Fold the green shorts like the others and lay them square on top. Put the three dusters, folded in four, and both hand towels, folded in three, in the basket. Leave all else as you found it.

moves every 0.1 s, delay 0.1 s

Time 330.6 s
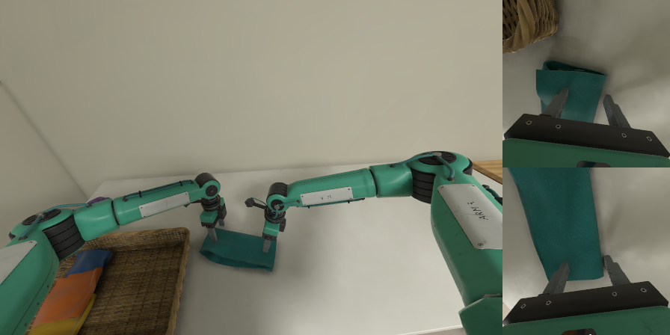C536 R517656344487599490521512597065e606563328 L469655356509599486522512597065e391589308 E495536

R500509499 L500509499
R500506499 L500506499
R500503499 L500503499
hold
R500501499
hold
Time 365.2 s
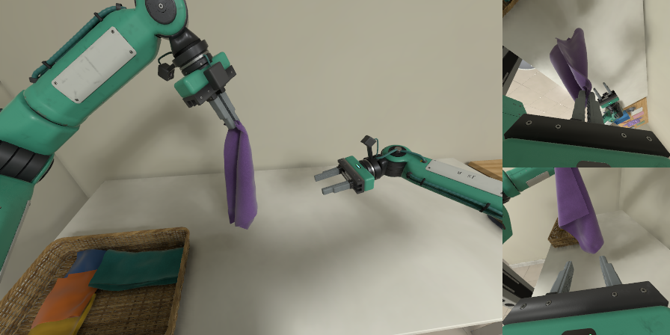C536 R553592353407535491491500600048e655567279 L492540347546589505556466576005e396541314 E495536

L502501496506515501500
L501501496506515502500
L501501496506515502500
L502501496506515501500
L503501496505515501500
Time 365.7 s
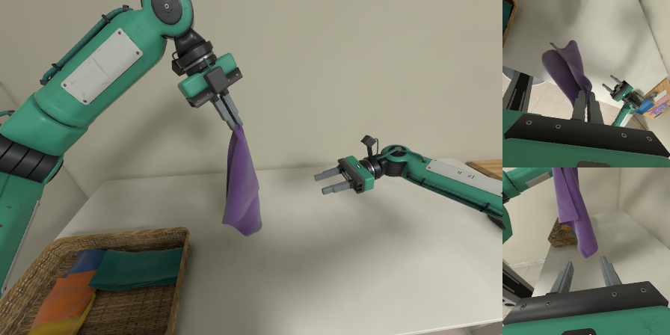C536 R553592353407535491491500600048e655567279 L493541346544590503576461552005e398543316 E495536

L502501496505515501500
L502501496506515501500
L502502496506515501500
L502502496506515502500
L502502496505515502500
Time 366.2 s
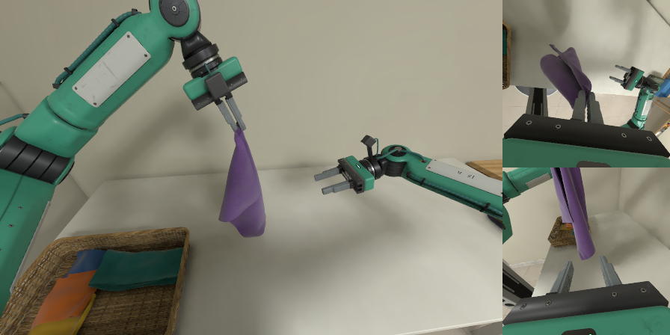C536 R553592353407535491491500600048e655567279 L495542345543591500588459525005e401545317 E495536

L503501496505515501500e505500502
L502501496505515501500
L502501496505514501500
L502502497505512501500e502496500
L501501498504510501500e499491498
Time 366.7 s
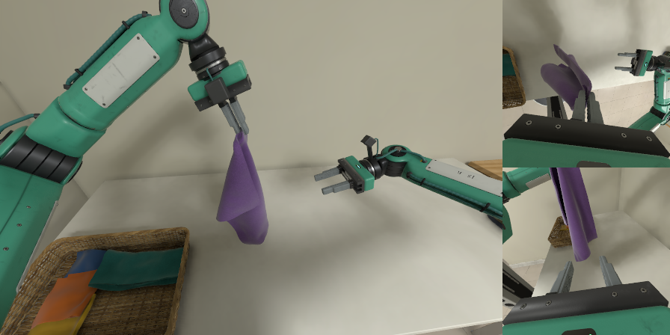C536 R553592353407535491491500600048e655567279 L497543343540592497592460496005e404545319 E495536

L500500497502507501500
L499499498501504500500e499497499
hold
hold
hold
